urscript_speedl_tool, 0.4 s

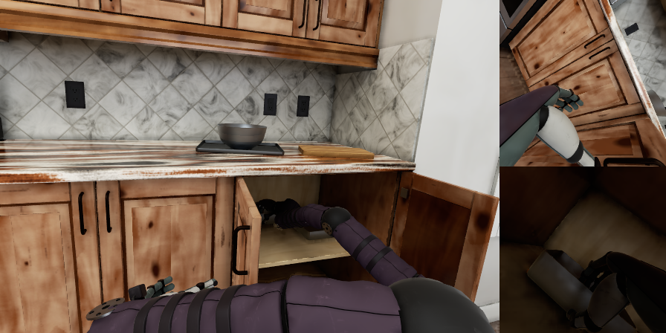R 76 568 1399, -29 82 50, -44 -58 69, 44, tips 15 10 139, 21 69 140, 4 69 140, -13 70 136, -28 74 121. L -110 378 549, 52 -1 85, 79 -37 -49, 114, tips 15 24 137, 21 -109 141, 4 -109 141, -13 -110 136, -28 -111 118. Camera 610, 1 21 98, 100 -5 0

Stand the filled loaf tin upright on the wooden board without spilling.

speedl(in_tool([-0.001, -0.005, 0.007, 0.01, 0.00, 0.00]), a=5) # right
rq_move(187) # right
set_thumb([-0.001, 0.013, 0.000]) # right
set_index([0.000, -0.013, 0.000]) # right
set_middle([0.000, -0.017, 0.000]) # right
set_ring([0.000, -0.016, 0.000]) # right
set_little([0.000, -0.017, 0.000]) # right
speedl(in_tool([0.000, 0.000, 0.000, 0.00, 0.00, 0.00]), a=5) # left
rq_move(0) # left
set_thumb([0.000, 0.000, 0.000]) # left
set_index([0.000, 0.000, 0.000]) # left
set_middle([0.000, 0.000, 0.000]) # left
set_ring([0.000, 0.000, 0.000]) # left
set_little([0.000, 0.000, 0.000]) # left
